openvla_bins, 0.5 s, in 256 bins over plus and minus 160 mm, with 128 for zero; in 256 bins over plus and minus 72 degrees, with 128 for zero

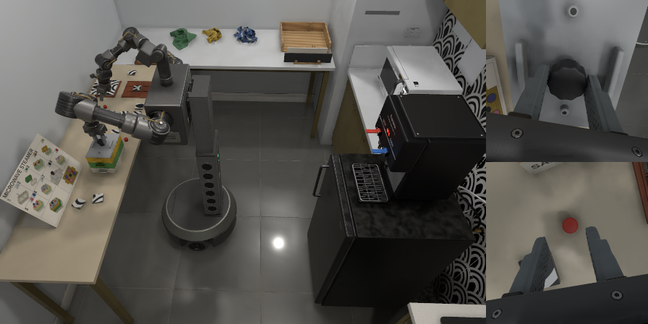R -942 -437 2266, -34 58 74, 14 -75 65, 40. L -800 -118 1893, 0 65 76, 98 15 -13, 38. Base. Camera 1522, 0 -65 -76

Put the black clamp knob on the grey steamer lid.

128 128 128 128 128 128 93 127 127 128 127 193 204 78 128 128 128
